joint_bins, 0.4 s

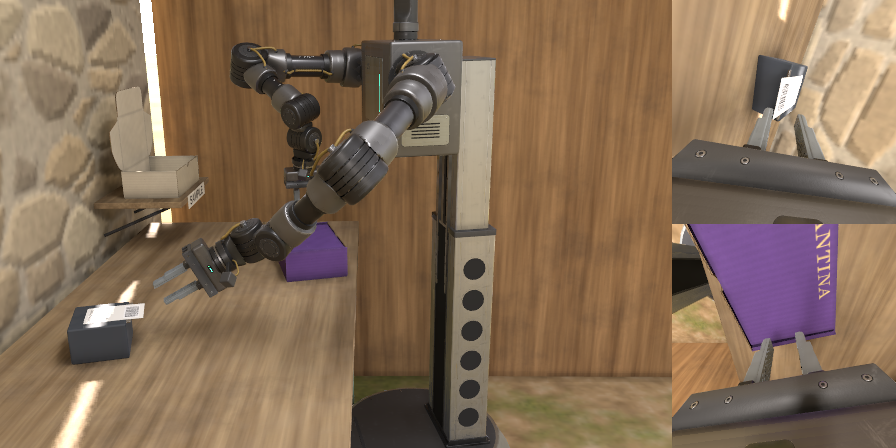R joints 96 -3 -121 131 -69 -10 -54, 312 -104 136, 1 -14 -99, 100 7 0, 32. L joints 62 53 -108 94 23 -45 -2, 656 388 111, 90 7 -44, 43 4 90, 32. Torso joints 821. Base. Camera 484 1692 617, -14 -95 -28, -99 15 -2

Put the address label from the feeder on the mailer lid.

128 128 128 129 128 127 129 74 102 96 124 61 189 157 116 73 128 128 128 128
